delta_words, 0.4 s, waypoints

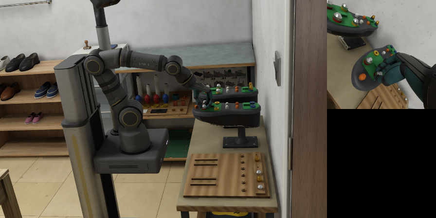R 101 602 1464, 0 100 0, 100 0 5, 9, tips 13 28 104, 21 47 105, 5 51 105. Base. Camera 790, -4 38 92, 99 11 0

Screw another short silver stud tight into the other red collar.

R right 1 near 1 tipaway 0 open 4t495499499i500503500m500503500 B500500500
